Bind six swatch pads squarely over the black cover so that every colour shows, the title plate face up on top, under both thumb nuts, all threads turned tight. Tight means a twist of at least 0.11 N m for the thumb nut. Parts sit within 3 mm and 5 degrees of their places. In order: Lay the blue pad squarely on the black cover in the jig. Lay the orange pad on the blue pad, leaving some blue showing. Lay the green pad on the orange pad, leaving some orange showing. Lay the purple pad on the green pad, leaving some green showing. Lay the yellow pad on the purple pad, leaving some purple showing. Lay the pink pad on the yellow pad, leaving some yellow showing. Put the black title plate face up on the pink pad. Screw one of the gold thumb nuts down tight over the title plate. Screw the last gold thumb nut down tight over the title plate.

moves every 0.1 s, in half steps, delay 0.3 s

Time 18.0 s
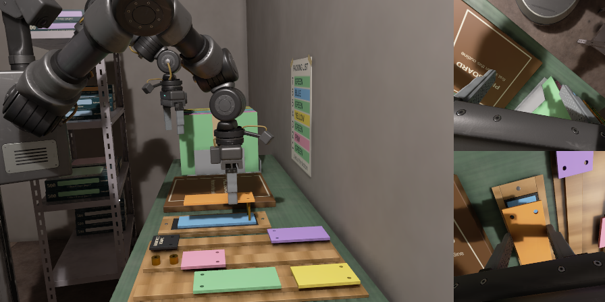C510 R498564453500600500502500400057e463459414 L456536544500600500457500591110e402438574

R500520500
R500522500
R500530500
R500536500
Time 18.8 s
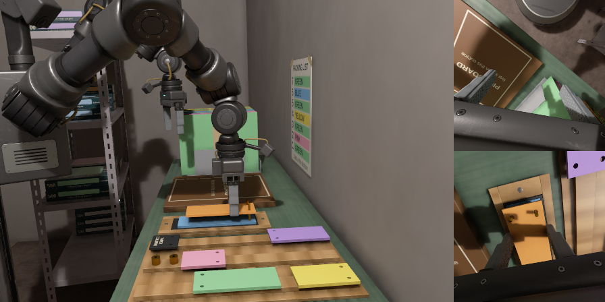C510 R499572454500600500502500400057e467464416 L456536544500600500457500591110e402438574

hold
hold
hold
R500486500
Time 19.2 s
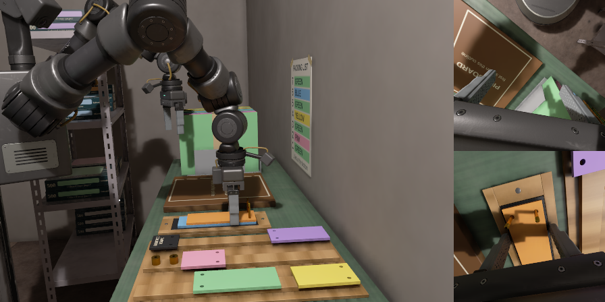C510 R499576454500600500501500400068e468466416 L456536544500600500457500591110e402438574

R499470498
R498446494
R497432484
R493442454
R488466422
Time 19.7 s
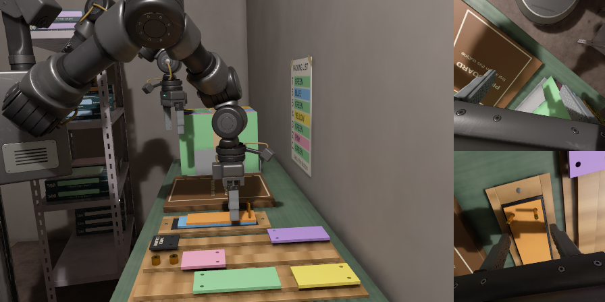C510 R499572453500600500501500400068e467464416 L456536544500600500457500591110e402438574

R486488399
R484498387e448524416
R484502387
R484502387
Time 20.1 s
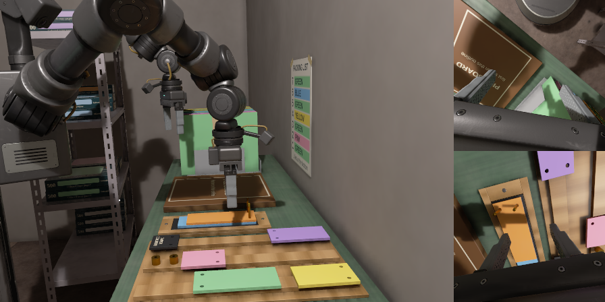C510 R497562442500600500501500400068e459459408 L456536544500600500457500591110e402438574

R484502387
R484502387
R484502385
R484504387
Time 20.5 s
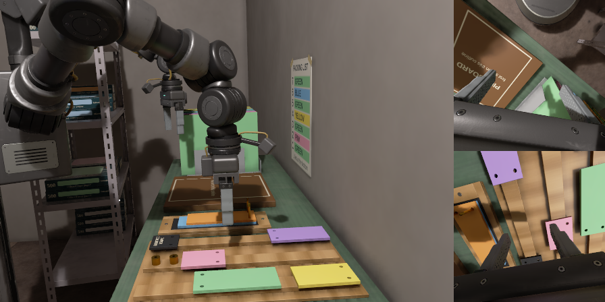C510 R494562420500600501501501400068e448465391 L456536544500600500458500591110e402438574

R486516397
R489528413
R493534443
R497532473
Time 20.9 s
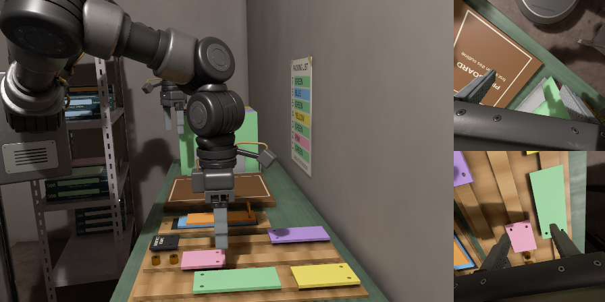C510 R491563397500600501501501400068e437469380 L456536544500600500457500591110e402438574

R499520492
R499506498
hold
hold
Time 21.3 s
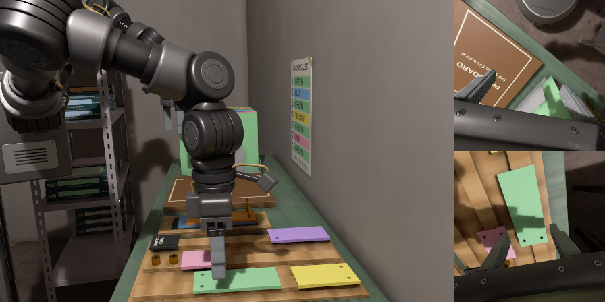C510 R490570387500600501501501400068e434474377 L456536544500600500457500591110e402438574

hold
R500506500
R498514501500498500500
R498524501
R499528503
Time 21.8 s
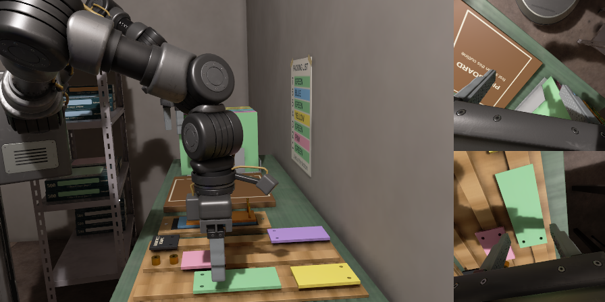C510 R490570387500600500501500400068e435474377 L456536544500600500457500591110e402438574

R500526500
R500518500500500500460
R500508500500500500460
R499502503500500500460
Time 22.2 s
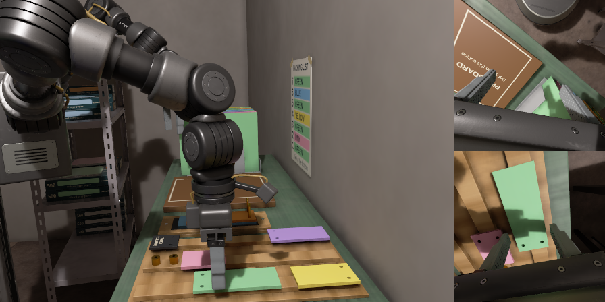C510 R489574387500600500502500400068e435477376 L456536544500600500457500591110e402438574

R500500500500500500460
R500498500500500500490
R500486500500500500490
R501470504500502500490
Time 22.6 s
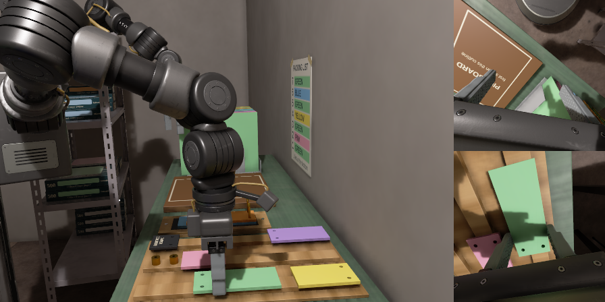C510 R489577387500600500502500400057e436478376 L456536544500600500457500591110e402438574

R505446520
R510434535500510500500
R516444545500536500500
R517466549500564500500
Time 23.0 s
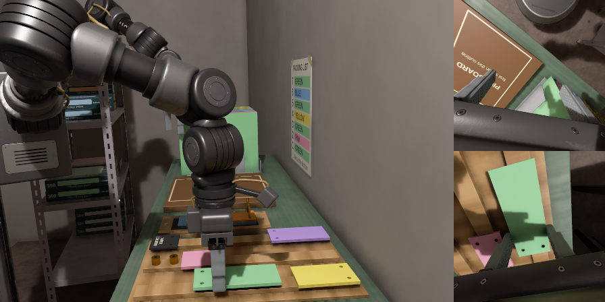C510 R490574387500600500502500400057e435477376 L456536544500600500457500591110e402438574

R515484543500582500500
R512492536500588500500e518502511
R511494532500590500500e519488517
R512496534500588500500e519488517
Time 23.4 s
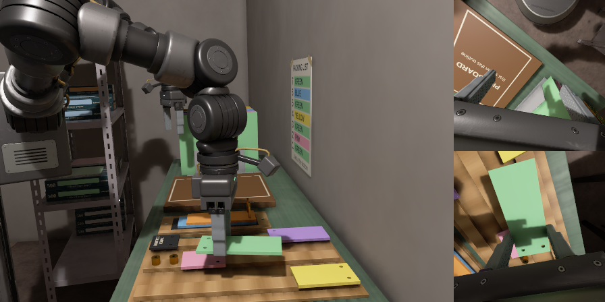C510 R492564396500600500479500402057e437472379 L456536544500600500457500591110e402438574

R510496535500588500500e517498513
R512498534502590499500e516506509
R511500532502590499500
R511500532500590500500
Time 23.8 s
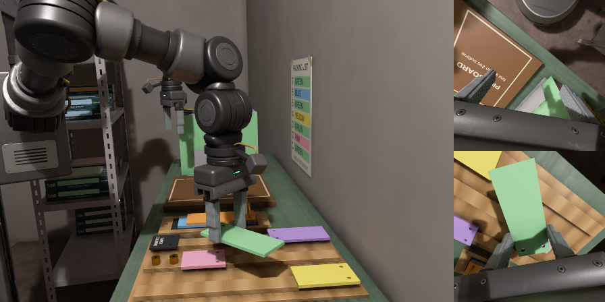C510 R495562402500600500427500432057e441471382 L456536544500600500458500591110e402438574

R509500533500588500500
R511500532500588500500
R511500532500588500500
R511500532500590500500
